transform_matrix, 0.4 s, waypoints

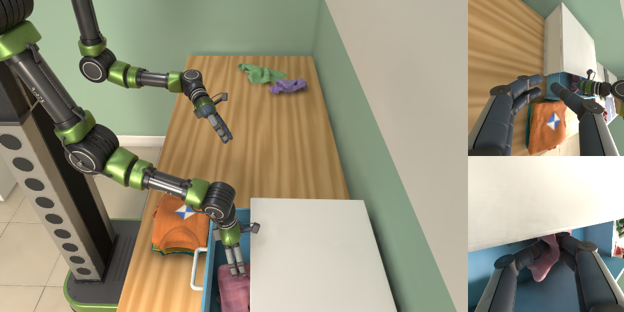R 570 -394 853, 24 -57 -78, 0 -81 59, 0, tips 0 -4 141, 12 8 145, -12 8 145. L 515 -1 1012, 57 -53 -63, -6 -79 61, 13, tips 0 16 145, 12 -15 147, -12 -15 147. Base. Camera 582 -915 1765, -3 74 -67, 100 3 -1
right matrix: 0.970 -0.004 0.241 0.570 0.138 -0.809 -0.571 -0.394 0.198 0.588 -0.784 0.853; gripper: 0.000; thumb: 0.000 -0.004 0.141; index: 0.012 0.008 0.145; middle: -0.012 0.008 0.145
left matrix: 0.822 -0.060 0.566 0.515 0.308 -0.790 -0.531 -0.001 0.479 0.610 -0.631 1.012; gripper: 0.013; thumb: 0.000 0.016 0.145; index: 0.012 -0.015 0.147; middle: -0.012 -0.015 0.147
base: 0.000 0.000 0.000

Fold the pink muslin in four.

right matrix: 0.963 -0.004 0.270 0.573 0.146 -0.833 -0.533 -0.390 0.227 0.553 -0.802 0.849; thumb: 0.000 0.008 0.135; index: 0.012 -0.007 0.138; middle: -0.012 -0.007 0.138
left index: 0.012 -0.015 0.146; middle: -0.012 -0.015 0.146
